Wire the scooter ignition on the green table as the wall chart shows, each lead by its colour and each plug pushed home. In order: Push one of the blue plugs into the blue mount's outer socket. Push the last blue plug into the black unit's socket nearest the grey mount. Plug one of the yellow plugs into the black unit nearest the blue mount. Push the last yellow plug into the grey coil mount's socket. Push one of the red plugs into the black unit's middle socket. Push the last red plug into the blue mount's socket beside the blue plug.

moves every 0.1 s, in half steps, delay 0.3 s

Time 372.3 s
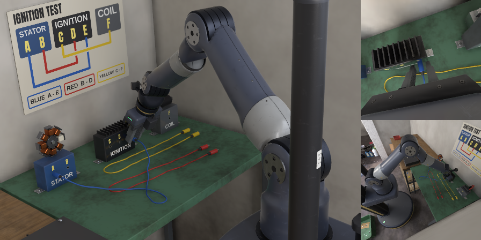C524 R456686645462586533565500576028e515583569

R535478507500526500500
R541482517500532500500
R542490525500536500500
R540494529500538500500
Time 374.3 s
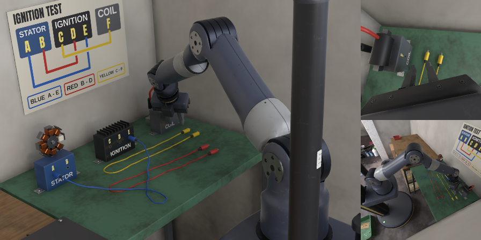C524 R491685671515586548595501469028e517592578

R506506501
hold
hold
hold
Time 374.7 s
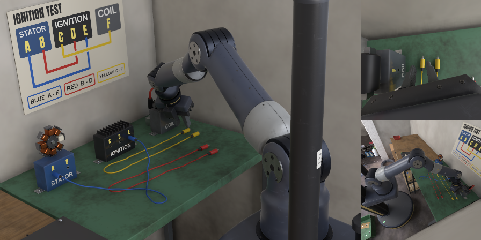C524 R496689675524586544587501451028e516599582

R503512504
R505524507
R505528509500502500500
R503522506
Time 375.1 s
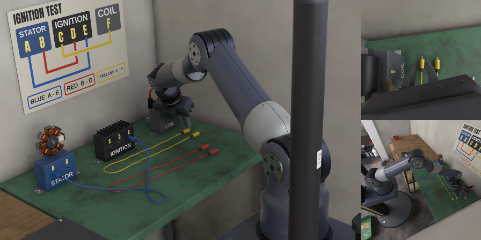C524 R496689675524586544587501451028e516599582

R502514502
hold
hold
R502498498500500500472
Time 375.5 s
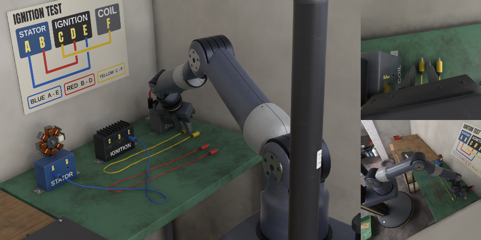C524 R497695677525586544587500450028e516604584

hold
hold
R500498500
hold
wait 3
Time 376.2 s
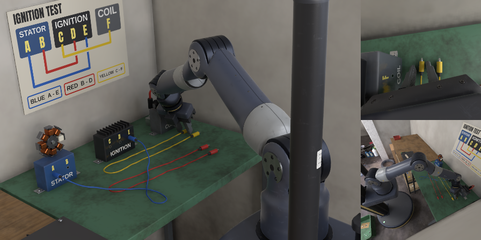C524 R497695677525586544587500450022e516604584

hold
hold
R495482493500492500500
R486466484500484500500
R474452473500476500500
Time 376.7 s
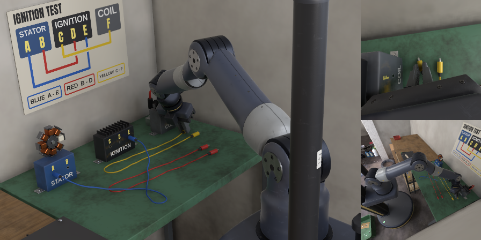C524 R497695677525586544587500450011e516604584

R467454462500468500500
R462460455500464500500
R459472449500464500500
R455482448500462500500
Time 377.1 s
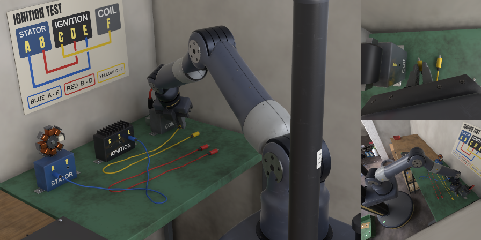C524 R491687671517586548594500467011e516593579

R454488446500462500500
R454492444500462500500
R456494443500462500500
R456494443500462500500
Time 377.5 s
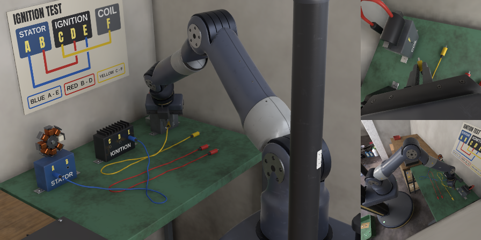C524 R482683660503586551600500494011e516584571

R456492445500464502500
R454492444500462502500
R454494444500462500500
R456494443500462500500
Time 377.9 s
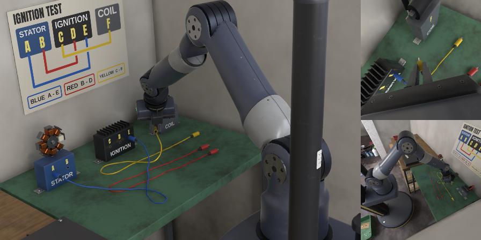C524 R471681649489586550597500522011e516578565

R456494443500462500500
R454496444500462500500
R453500448500462500500
R452508460500464500500
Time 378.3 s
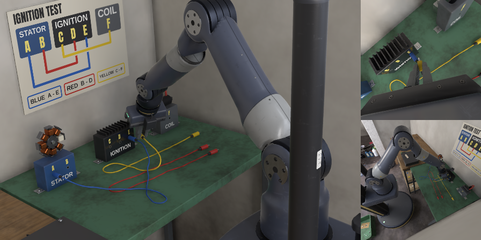C524 R462681638477586545589500546011e515575561

R450516471498468500500
R458522486498476500500
R471520498500484500500
R486512502
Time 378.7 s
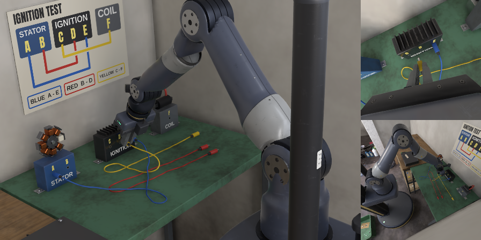C524 R452682628466586537573500568011e513574558

hold
hold
hold
hold
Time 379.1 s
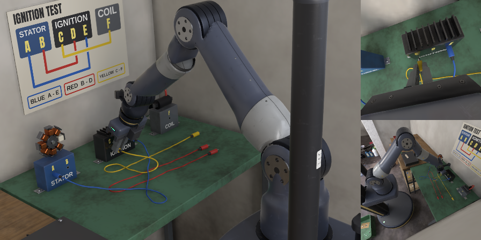C524 R446685628462586533566500575011e510578560

hold
R504498499
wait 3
R500498500
R496498503500498502500
R495498505
R495498507500500500500
R493498507
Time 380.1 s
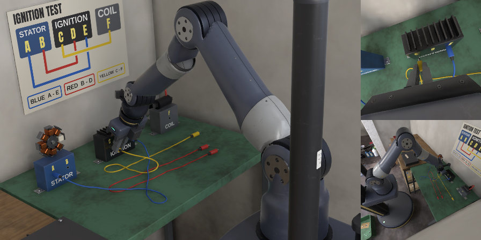C524 R446685628462586533566500575011e510578560

R493498507
R491498507
R489498510
R487498510
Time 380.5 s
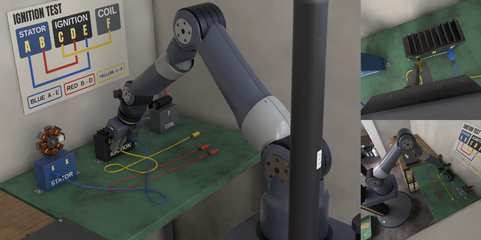C524 R445685629462586533565500576011e509579561

R485498512
R485498512
R500500500500500500500
R500498500502500502500
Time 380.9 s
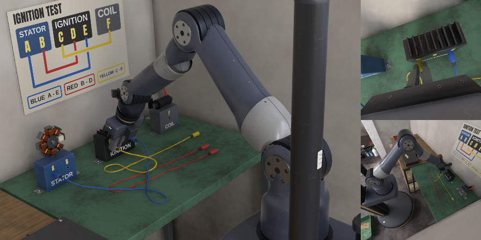C524 R443685630463587532565500576011e508580562

hold
hold
hold
hold
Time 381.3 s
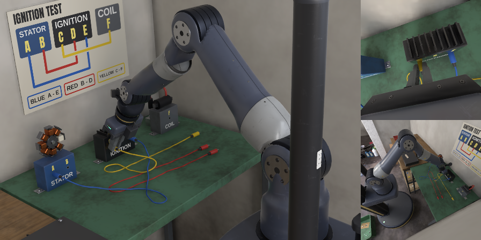C524 R443685630463587533565500576011e508580562

R500498500500500502517
hold
R500498500502500502500
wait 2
R512490496500506502500
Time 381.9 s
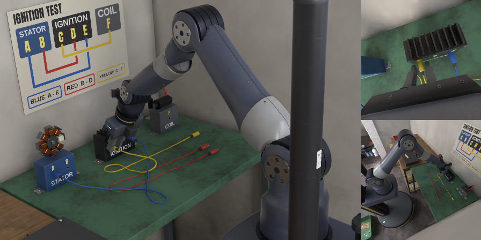C524 R443685630462587533565500576027e508580562

R525480495498512502500
R539474503500522502500
R546478514500532500500
R549486522500536500500
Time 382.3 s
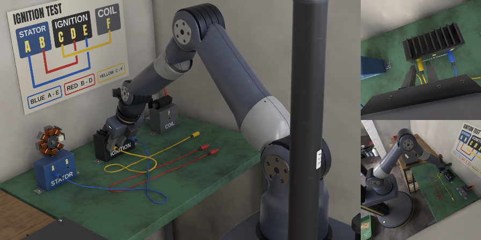C524 R445684630463586535569501573028e510578560

R552492527500538502500
R551496533500538502500
R549500536500538500500
R547502534500538500500
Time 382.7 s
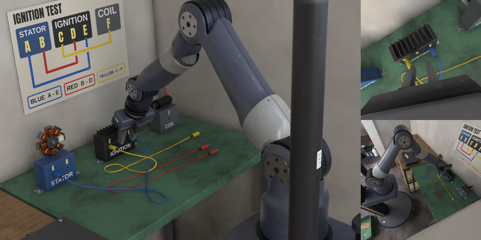C524 R454681633471586542583501556028e512575559

R547502534502538500500
R547502534502538500500
R549504534500538502500
R549504534500538502500
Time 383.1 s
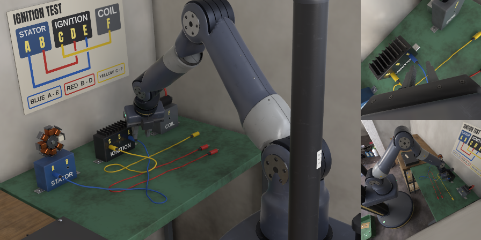C524 R466681642485585550596501527028e514576561

R547502534502538500500
R547502534502538500500
R549504532500538500500
R549502532500538500500
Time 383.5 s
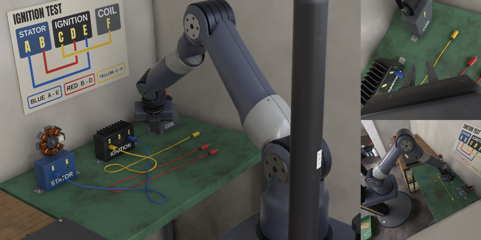C524 R475682648498585552600502502028e514577564

R547504532502538500500
R547504532502538500500
R546506530500538500500
R546508528500538500500
